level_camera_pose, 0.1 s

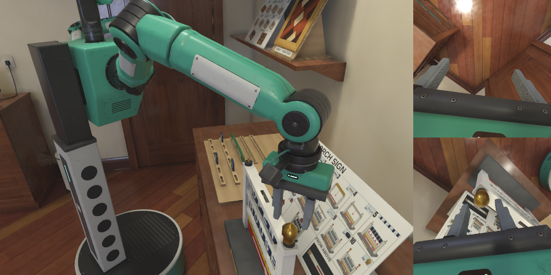R 144 374 399, 0 100 0, -84 0 55, 44. L -377 271 1684, 0 100 0, -67 0 74, 110. Base. Camera 705, -2 44 90, 100 5 0
R536593350500600500416500555044 L406568671500600500433500574110 B500500500

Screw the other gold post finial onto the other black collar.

R538594357500600500415500553044
